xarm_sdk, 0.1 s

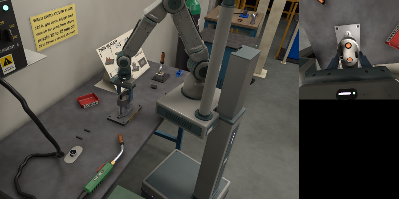R 323 290 116, 0 -1 -100, 98 21 0, 58. Base. Camera -457 1079 892, 50 -64 -58, -77 -64 5
arm.set_servo_cartesian([322.7, 290.1, 115.7, -179.7, 0.6, 101.9])
arm.set_gripper_position(446)
base.move(0.0, 0.0, 0.0)

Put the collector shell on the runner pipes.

arm.set_servo_cartesian([322.6, 290.2, 108.1, -179.8, 0.6, 101.8])
arm.set_gripper_position(356)
